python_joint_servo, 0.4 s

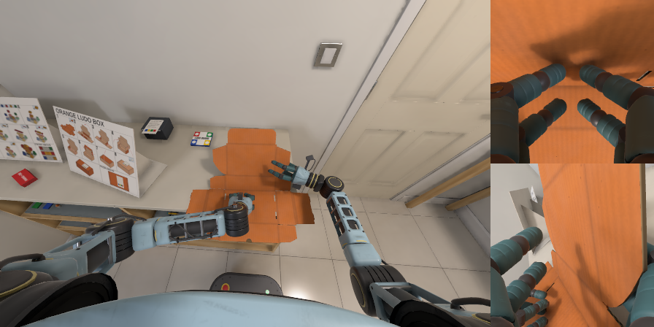R joints 12 13 -6 72 106 -64 33, 541 -90 914, 41 91 -1, 69 -32 -65, 50, tips 19 -33 131, 19 33 131, -19 32 131, -19 -33 131. L joints 30 27 -79 110 -6 -81 -9, 426 37 828, 66 -1 -75, 1 100 0, 11, tips 18 14 130, 19 -13 129, -19 -13 130, -19 13 130. Torso joints 753. Base. Head 4 52. Camera 127 3 1446, 62 4 -79, 7 -100 0
right.servo_j([0.202, 0.221, -0.110, 1.254, 1.858, -1.115, 0.574])
right.gripper.move(0.050)
right.move_thumb(0.019, -0.033, 0.131)
right.move_index(0.019, 0.033, 0.131)
right.move_middle(-0.019, 0.032, 0.131)
right.move_ring(-0.019, -0.033, 0.131)
left.servo_j([0.520, 0.465, -1.383, 1.919, -0.110, -1.420, -0.155])
left.gripper.move(0.011)
left.move_thumb(0.018, 0.014, 0.130)
left.move_index(0.019, -0.013, 0.129)
left.move_middle(-0.019, -0.013, 0.130)
left.move_ring(-0.019, 0.013, 0.130)
torso.move(0.753)
base.move(0.000, 0.000, 0.000)
head.move(0.069, 0.902)

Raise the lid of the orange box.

right.servo_j([0.192, 0.246, -0.098, 1.274, 1.888, -1.286, 0.284])
right.move_middle(-0.019, 0.027, 0.130)
right.move_ring(-0.019, -0.034, 0.131)
left.servo_j([0.516, 0.465, -1.390, 1.903, -0.115, -1.409, -0.151])
left.gripper.move(0.013)
left.move_thumb(0.019, 0.015, 0.131)
left.move_index(0.019, -0.014, 0.130)
left.move_middle(-0.019, -0.014, 0.131)
left.move_ring(-0.019, 0.014, 0.130)
